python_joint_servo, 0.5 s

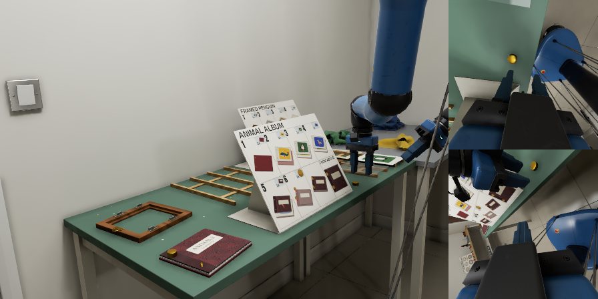R joints -2 -44 118 47 -50 -7, 253 -86 132, 45 57 -68, -6 -74 -67, 0. L joints -40 11 76 0 -87 -38, 399 -54 66, -1 0 -100, -98 -21 1, 42. Torso joints 830. Base. Camera -423 978 433, 84 -49 -21, -51 -86 -5
right.servo_j([-0.029, -0.765, 2.061, 0.814, -0.880, -0.129])
right.gripper.move(0.000)
left.servo_j([-0.699, 0.185, 1.327, 0.004, -1.518, -0.663])
left.gripper.move(0.042)
torso.move(0.830)
base.move(0.000, 0.000, 0.000)

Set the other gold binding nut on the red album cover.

right.servo_j([-0.030, -0.765, 2.060, 0.815, -0.879, -0.129])
right.gripper.move(0.001)
left.servo_j([-0.676, 0.308, 1.084, 0.002, -1.389, -0.473])
